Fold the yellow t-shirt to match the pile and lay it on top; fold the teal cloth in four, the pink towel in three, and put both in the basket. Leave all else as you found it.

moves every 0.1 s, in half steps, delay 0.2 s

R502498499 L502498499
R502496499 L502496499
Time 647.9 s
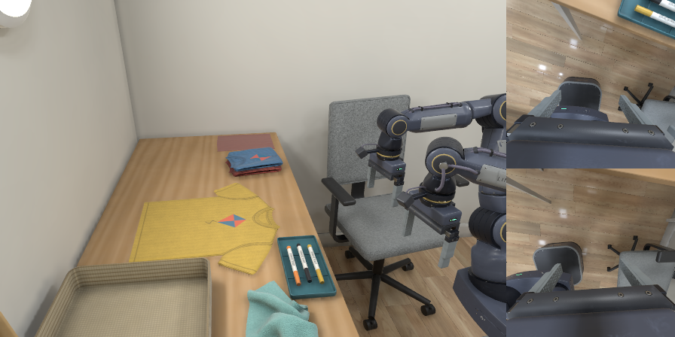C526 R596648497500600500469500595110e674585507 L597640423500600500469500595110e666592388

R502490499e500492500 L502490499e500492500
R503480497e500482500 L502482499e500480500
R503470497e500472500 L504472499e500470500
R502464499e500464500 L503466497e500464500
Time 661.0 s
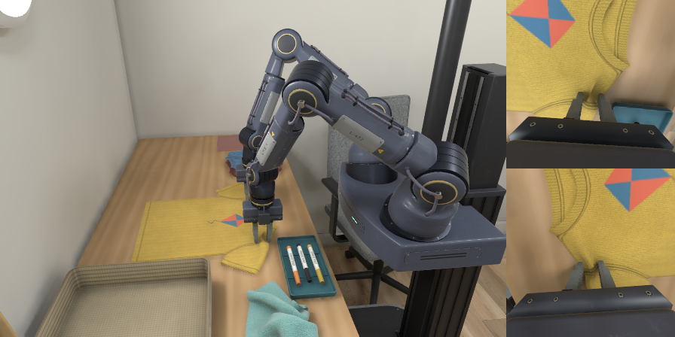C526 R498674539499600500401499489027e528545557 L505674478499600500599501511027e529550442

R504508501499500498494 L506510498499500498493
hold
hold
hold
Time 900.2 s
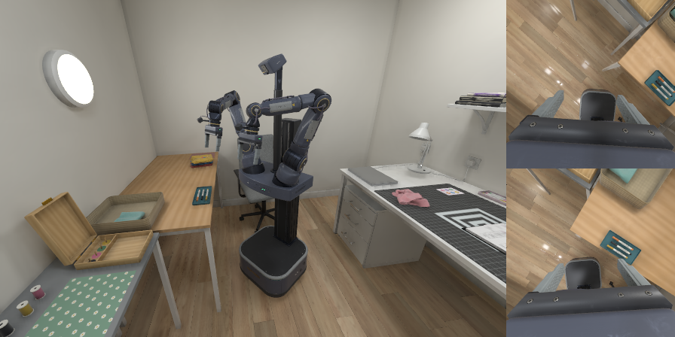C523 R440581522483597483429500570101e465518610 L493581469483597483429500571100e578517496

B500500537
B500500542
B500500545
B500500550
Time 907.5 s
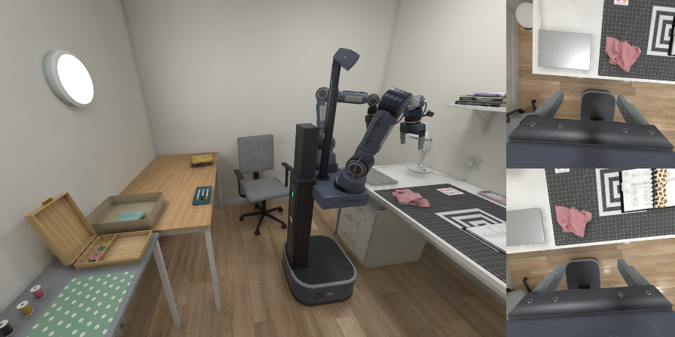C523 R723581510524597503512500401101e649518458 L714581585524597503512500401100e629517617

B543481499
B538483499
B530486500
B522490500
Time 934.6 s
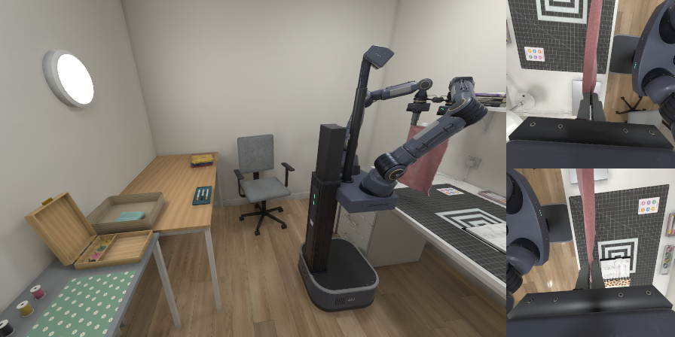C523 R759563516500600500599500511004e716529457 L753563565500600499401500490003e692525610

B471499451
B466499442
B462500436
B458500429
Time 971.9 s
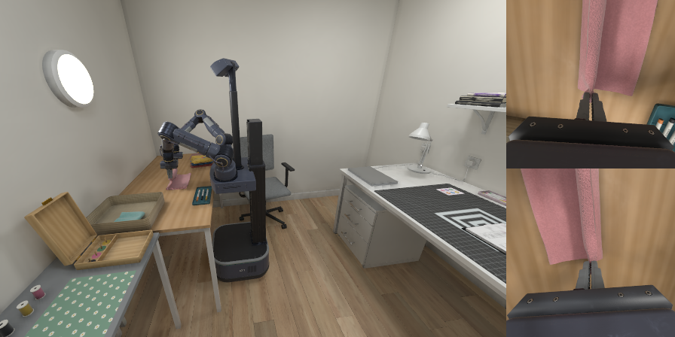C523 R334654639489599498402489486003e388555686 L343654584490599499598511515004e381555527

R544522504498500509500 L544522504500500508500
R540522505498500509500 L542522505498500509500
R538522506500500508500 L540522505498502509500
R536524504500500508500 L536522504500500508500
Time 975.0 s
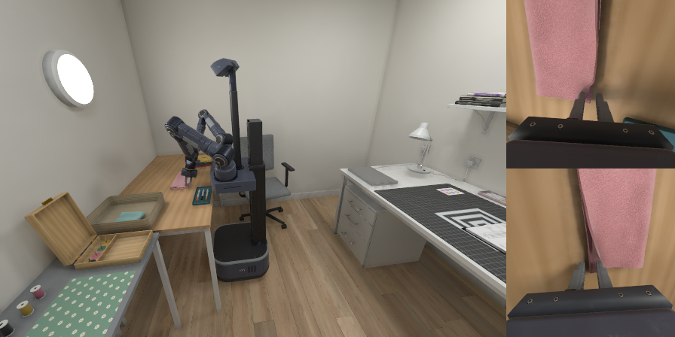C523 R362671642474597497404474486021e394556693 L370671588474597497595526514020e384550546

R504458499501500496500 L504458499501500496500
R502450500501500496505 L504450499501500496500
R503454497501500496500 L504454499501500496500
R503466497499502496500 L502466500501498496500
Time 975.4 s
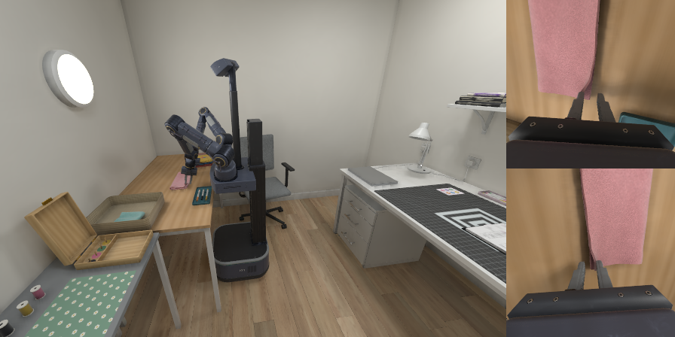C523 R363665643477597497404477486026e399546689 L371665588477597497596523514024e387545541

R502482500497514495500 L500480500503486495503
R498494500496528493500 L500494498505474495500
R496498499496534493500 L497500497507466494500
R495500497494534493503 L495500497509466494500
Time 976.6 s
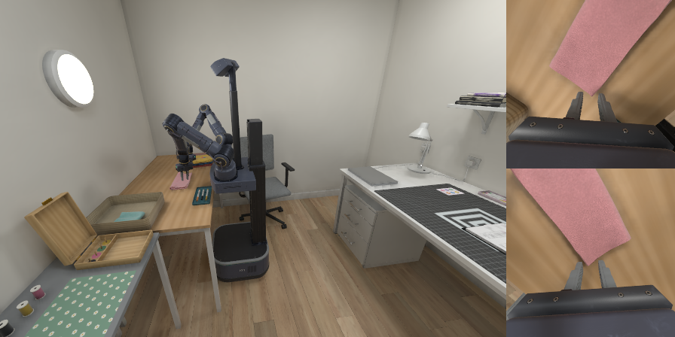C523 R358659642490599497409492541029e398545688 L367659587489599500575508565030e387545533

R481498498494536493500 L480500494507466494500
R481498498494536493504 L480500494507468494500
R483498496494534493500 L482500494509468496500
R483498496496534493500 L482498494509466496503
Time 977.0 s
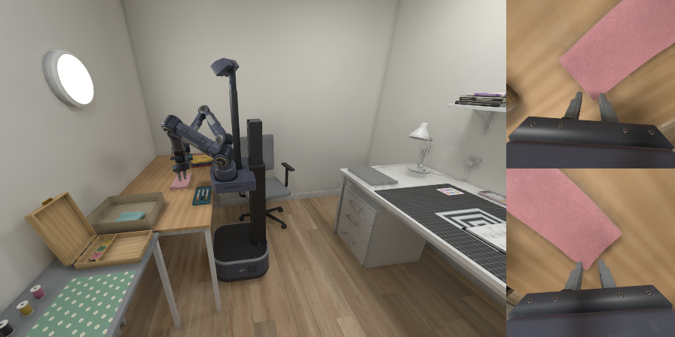C523 R354659642494600494423499564029e396547688 L362659586493600504557501582031e386547531

R483498498496534493500 L484498493507466494500
R485498497494534493500 L485498495507466494500
R487500497494534493500 L487498497507466494500
R489498496494534493503e493514506 L487498497509466496500
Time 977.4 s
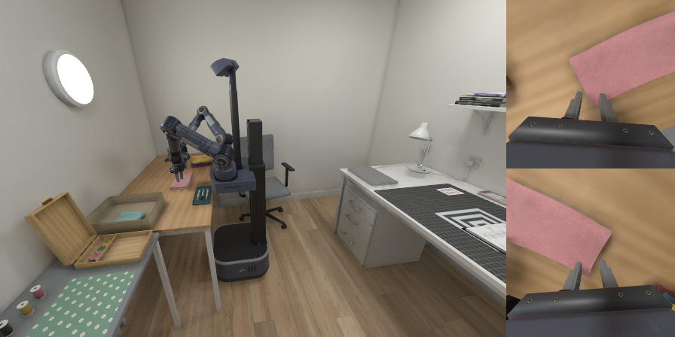C523 R349659642498600491445507583033e393549687 L358659585496600509531493595032e385548528

R489498498494534493500 L489498496509468496500
R491498498494534493500 L493498496507468494500
R497498497494534493500 L495498497507466494500
R499498496494532493500 L498500499507468494500
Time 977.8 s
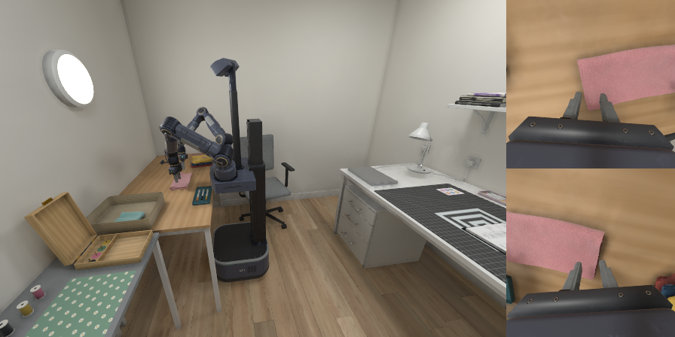C523 R347659642501599487466512593035e393551688 L355659585497599513509487599034e386548526

R500498498497520497500 L500500500505480497500
hold
hold
R502498500500500500500
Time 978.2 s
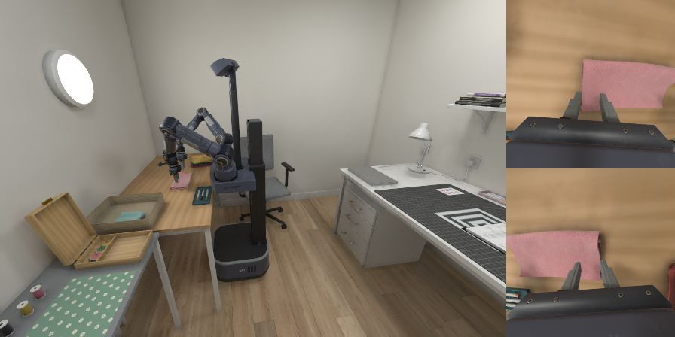C523 R346659641502599483487517598036e392551688 L354659584498598517487483598034e386548526

R502500500
R502510500 L504508499
R504522499 L504522499
R504534499 L502536501e481526508
R502542500 L500544502e480530511
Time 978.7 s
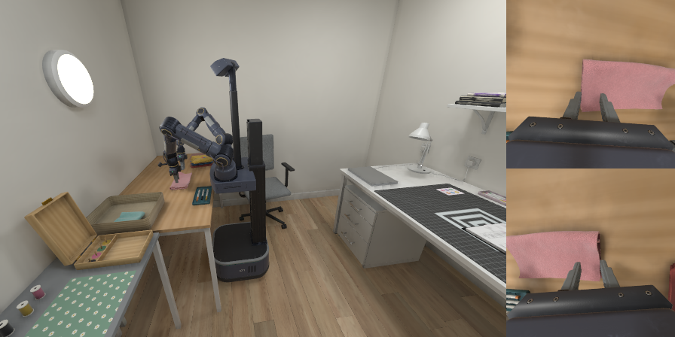C523 R346662641502599483487517598036e391552688 L354662585498598517487482598034e385549526

R502544500 L502546500e480530513
R502540500 L502540500e483526514
R502532500 L502530500e487522513
R502522500 L502522500e492516508
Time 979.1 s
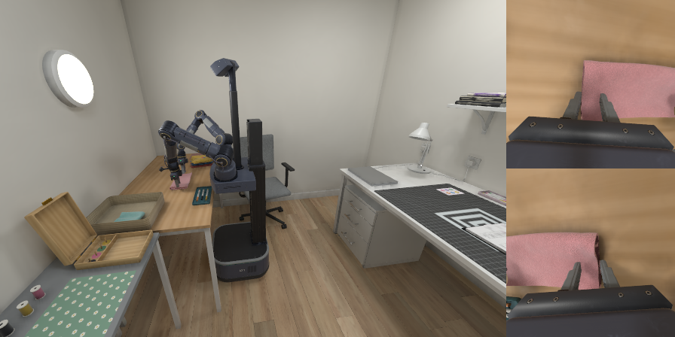C523 R346671642502599483487517598036e387558688 L354671585498598518487482598034e381555529

R502514500 L504516499e493514504
R501510498 L504512499
hold
R502502500500500500494 L501504498500500500496
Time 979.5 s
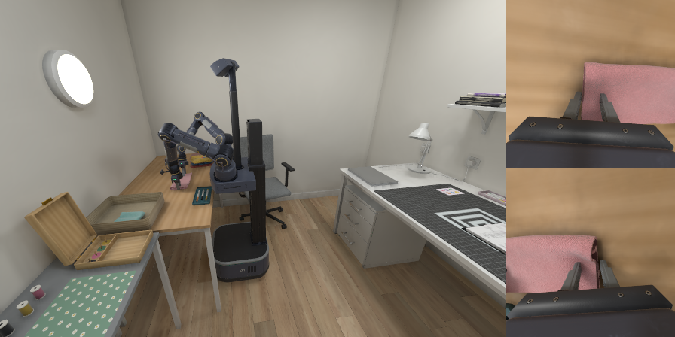C523 R346675642502599483487517598036e385561688 L354675585498598518487482598034e380557530

R503500497 L502504500
R503500495500500500490 L502502501498500500490
R503500493 L503502503
R503500493500500500490 L502502501500500500494
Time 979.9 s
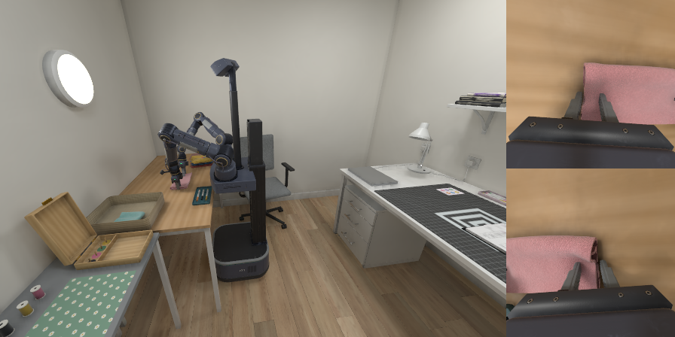C523 R346675641502598483487517598036e385561688 L354675586497598518487482598026e379558530

R503500495500500500493 L502504501
R504502493500500500490 L502504501498500499494
L502504501498500499500
R503502495502500500492 L502504501500500498494
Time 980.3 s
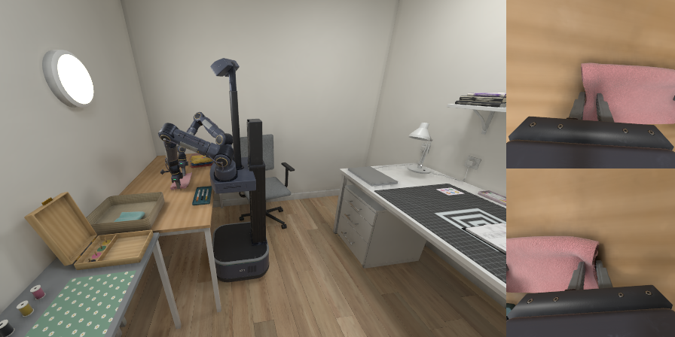C523 R346675640502598482487518598018e385561688 L354675587497598518487482597017e379557531

R503502493 L502504501500500500500
R503502495 L502504501
L502504501
hold
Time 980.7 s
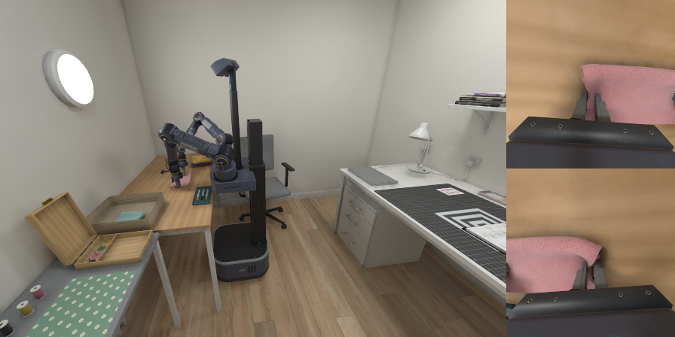C523 R346675639502599483487517598011e384560687 L354675587497598518487482598014e379558532

hold
R503504497500500500503
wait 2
R502498500 L502498500
hold
R502500500500500500497
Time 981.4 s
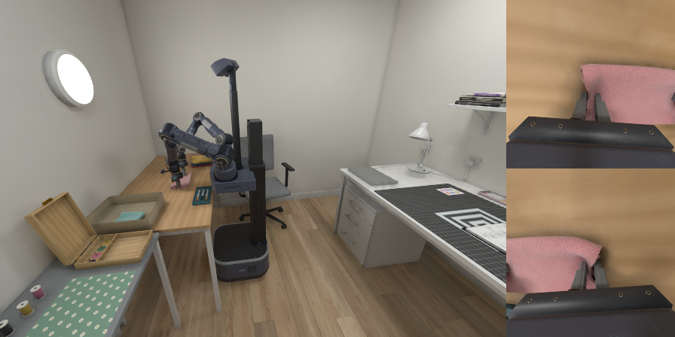C523 R346675639502599483487517598014e384560687 L354675587497598517487482598014e379558532

hold
hold
R502500500500500500494 L502502500500500500490
R502500500500500500494
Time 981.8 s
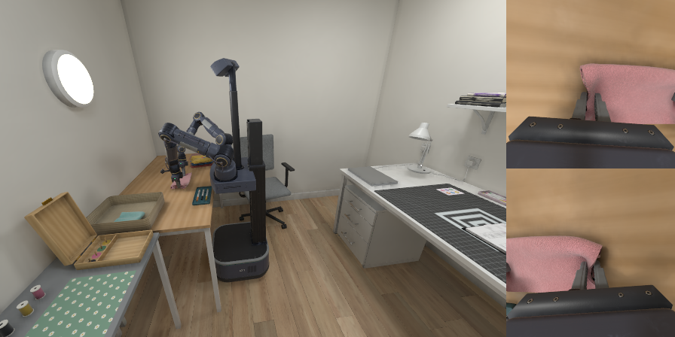C523 R346674639502598483487517598012e384560687 L354674587497598517487482598014e379557532

hold
hold
L501502498500500500494
L501502498500500500494
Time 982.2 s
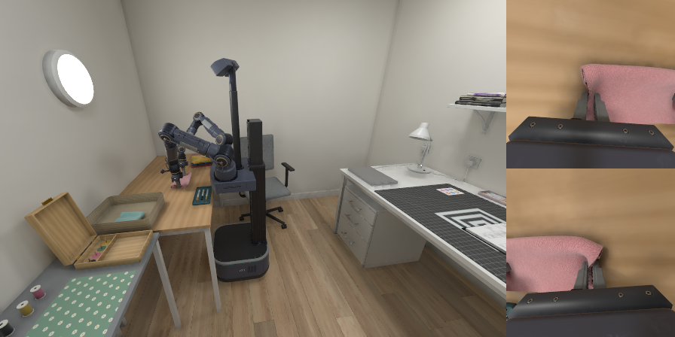C523 R346674639502598482487518598008e384560687 L354674588497598518488482598011e379557532

L501502498500500500494
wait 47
R502498500 L501498498
R502492500 L503492497
R502486500 L504486499
R502480500 L502480500
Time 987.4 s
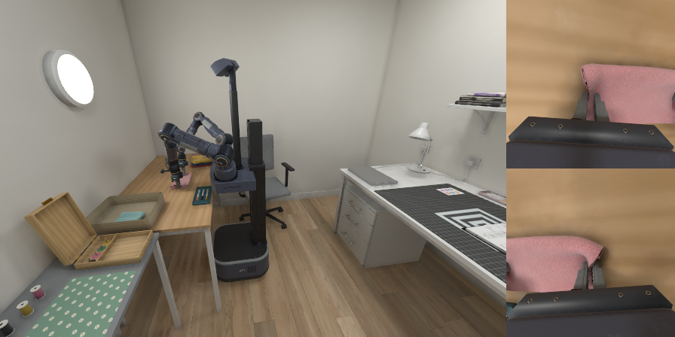C523 R346674639502598482487518598007e384560687 L354674588497598518488482598011e379557532

R502474500 L501474498
R502470500 L501472498
R502466500 L501466498
R501460498 L502460500
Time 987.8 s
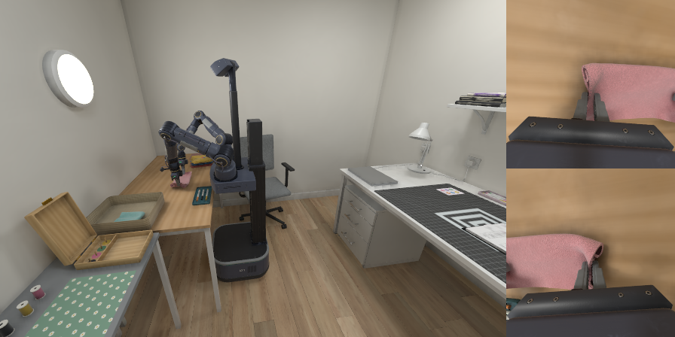C523 R346669639502598483487517598007e387556687 L354669588497598517488482598011e381554530

R501450498 L504452499
R502444500 L504444499
R503438497 L501438498
R503436497e529470500 L502434500
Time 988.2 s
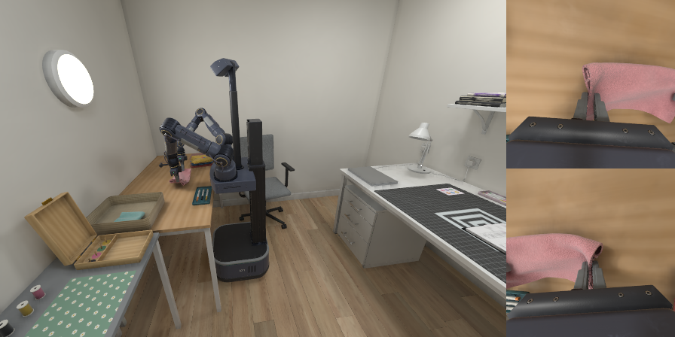C523 R346660639502598483487517598007e390552687 L354661588497598517488482598011e384550529

R501436498e529472500 L502436500
R500436500e528472496 L502436500
R501444498e523476495 L501446498
R501452498e521480495 L501452498
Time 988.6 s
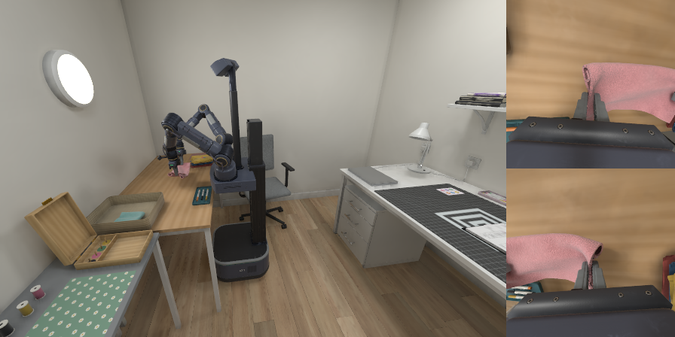C523 R346645639502598483487517598007e398543686 L354645588497598517488482598011e391542525

R501466498e514486497 L502466500
R502478500e508492498 L502478500
R502488500e504498499 L502488500
hold
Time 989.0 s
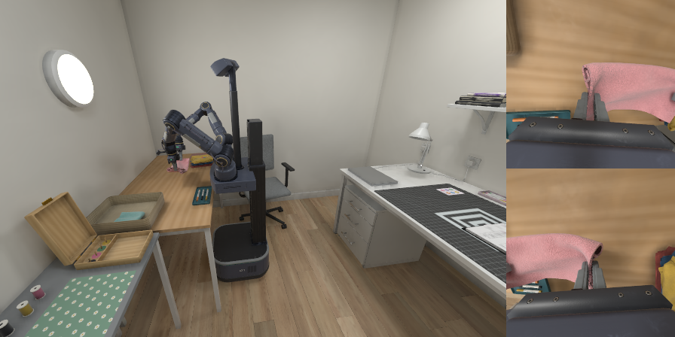C523 R346638639502598483487517598007e402540685 L354638588497598517488482598011e394539523

hold
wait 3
B500500502
L501498498 B502501510
B505502523
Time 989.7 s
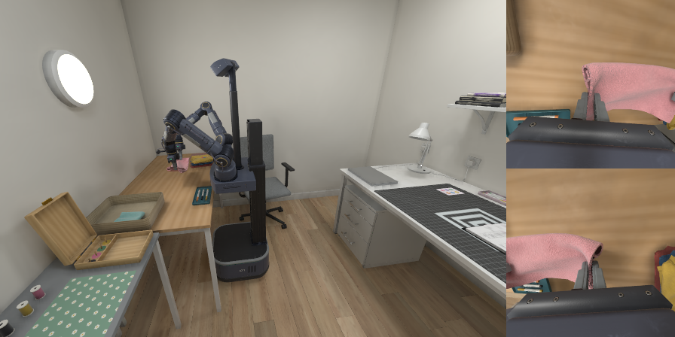C523 R346637639502598483487517598007e402540685 L354637588497598517488482598011e394539523

B508503536
B511505547
B513506558
B514507566
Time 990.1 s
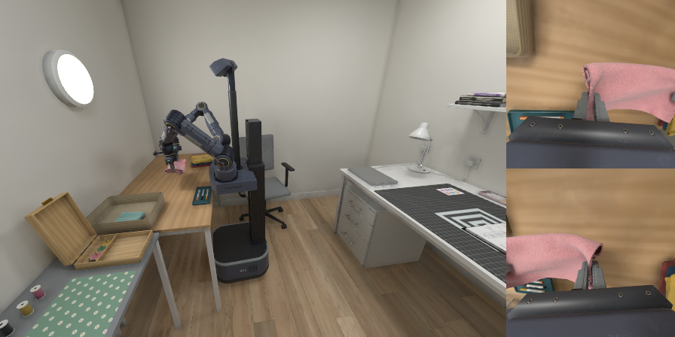C523 R340637628504598483479518596007e394540680 L352637577496598517480483596011e397539518

B516507572
B517508576
B516508575
R504498499500500502500 B516508574
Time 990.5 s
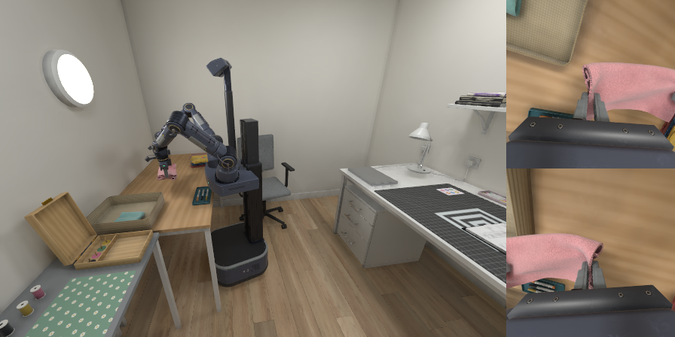C523 R329637598507598484460518590007e373540661 L350637551493598516461482590011e406539502

B515507567
B513506560
B511505551
B509504541
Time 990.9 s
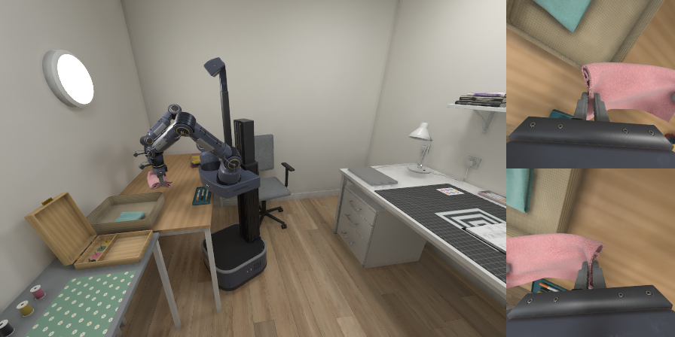C523 R324637562510599486441517579007e350539630 L355637521489598514441482579011e423539485

B506502527
B503501514
hold
hold
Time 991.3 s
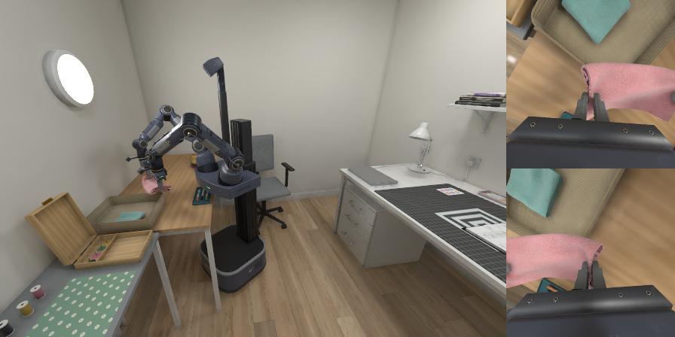C523 R324637549511599487434517573007e344539619 L359637511488598513434482573011e429539481

hold
hold
R492498494500494502500 L500500500500494500500
R483498488500490502500 L496500501500490500500
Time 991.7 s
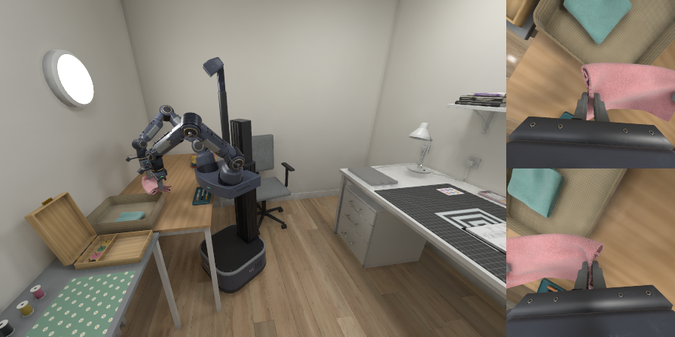C523 R324637548511599487434517573007e344539618 L359637511488598513434482573011e429539481

R478498483501486504500 L492498502500486500500
R475498481501484504500 L492498502500484500500
R473496480501482504500 L492498502500484500500
R470498478501482504500 L490498502500482498500
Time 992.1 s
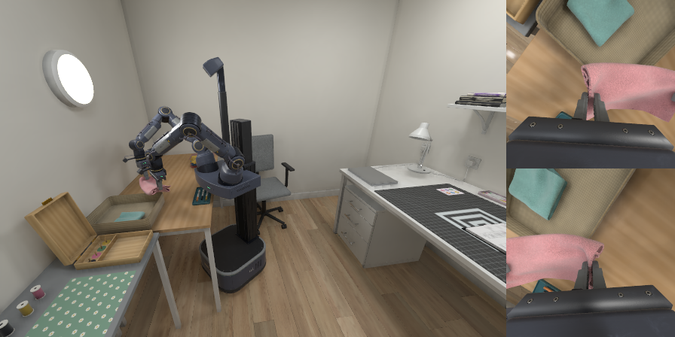C523 R319637545511599489427515567007e340542615 L357637511487599511427483566011e428538483

R467498475501480506500 L488498503500480498500
R465498473503478505500 L486498503500478500500
R465498471501478506500 L485498506500478500495
R464498469501478506500 L485498506500478500495
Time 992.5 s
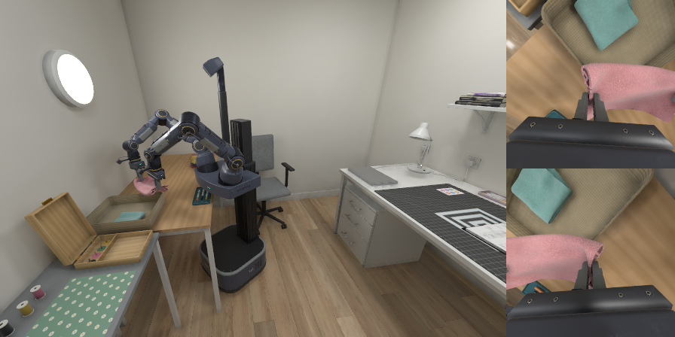C523 R312637541509599491419513557007e337546612 L355637512487599510419484557009e426538485

R464498469501476506500 L483498506498478499495
R464498467501476506500e475534465 L481500505500476498500
R464498467502476508500e477534464 L479498507500474500500
R465498465502476508500 L481498506500476500500
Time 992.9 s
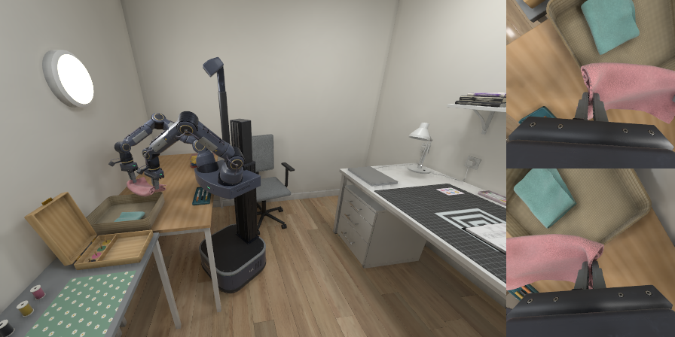C523 R304637534507600494410509542006e333551605 L351637513487599507411485543008e423538489

R468498466501476506500 L481498506500476500500
R468498466503476505500 L479498507500476498500
R470498466503476505500 L477498507500476498500
R472498467501476506500 L477500507500476500500
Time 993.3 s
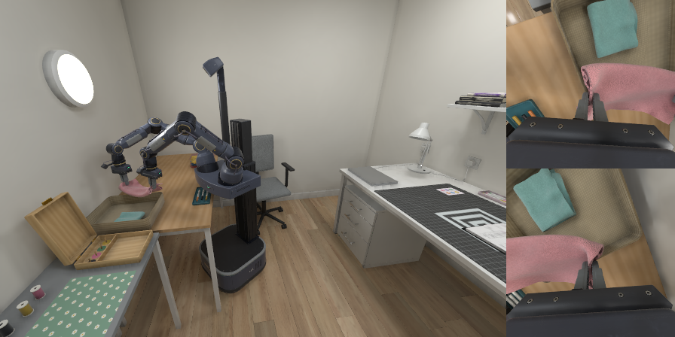C523 R295637526504600497403504523006e328559595 L345637514486599504404486523007e418539494

R472498469501478506500 L477498507498478500500
R474496469501478506500 L479498507498478499500
R476496469501480506500 L479498507500480500500
R478500474501482506490 L481500505500480500500
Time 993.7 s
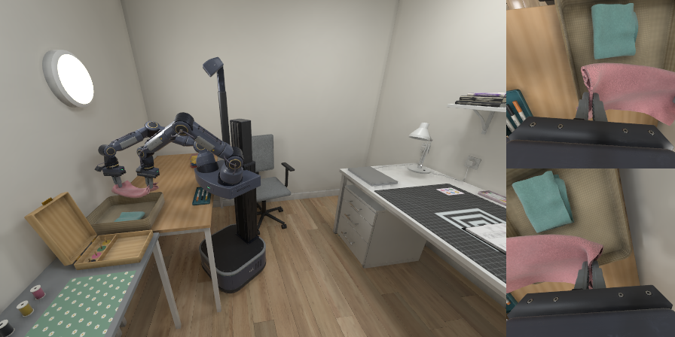C523 R289637520501600498400501508006e327563589 L340637516487599501401487509007e415540498

R480504474501482506500 L481504505500482500500
R482508477501484504500 L481508506500484500500
R487514480501486504500 L484514504500486500500
R490518484501488504500 L486518503500486500500e481522505
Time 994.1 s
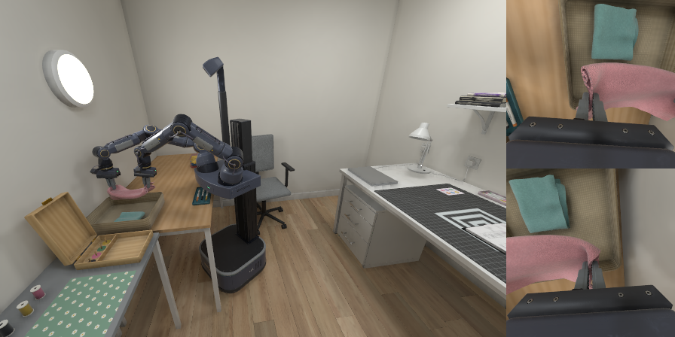C523 R284638514498600499400498494006e327567581 L335638517487599499401487495007e411542502

R495518489 L494520501
R501520496499496502500 L500520500
R502522501 L502522501
R502524501500500500500 L504524501
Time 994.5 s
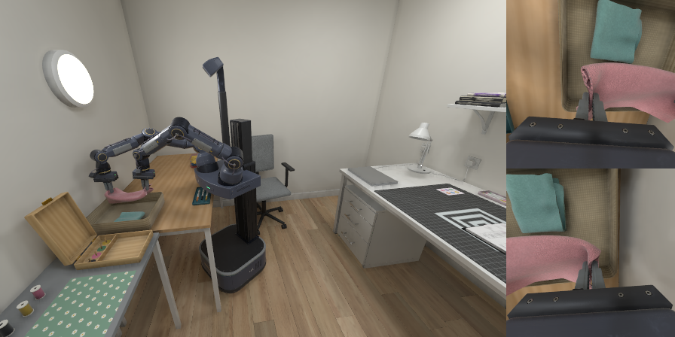C523 R282642511496600500401496488005e327571576 L332642518488599498402488488007e407546504

R502524501 L504526499
R504522499 L504524499
R502512500 L504512501
L502502501
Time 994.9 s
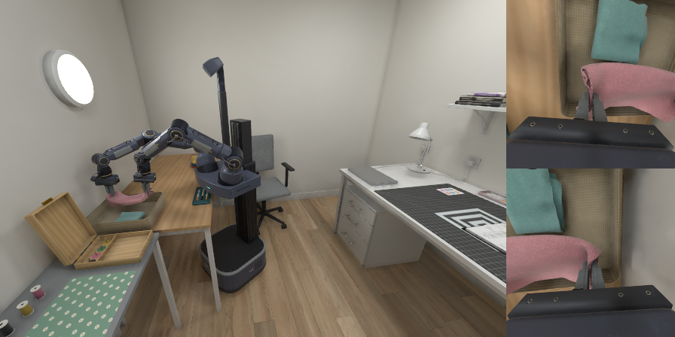C523 R282648511496600500401496488005e326574576 L332649518488599498402488488007e405549504

hold
R504498501
hold
hold
hold
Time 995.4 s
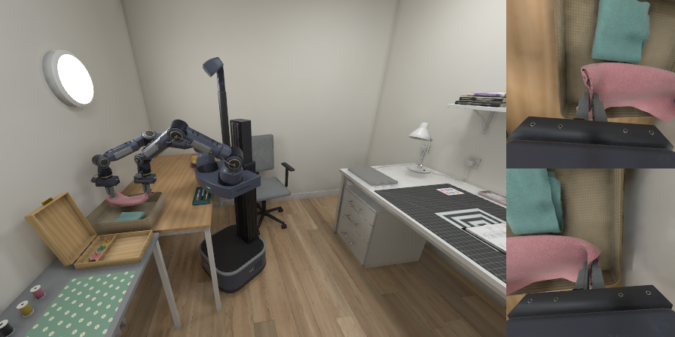C523 R282649511496600500401496488005e326574576 L332649518488599498402487488007e405549504

hold
L504498499
L503498497
hold
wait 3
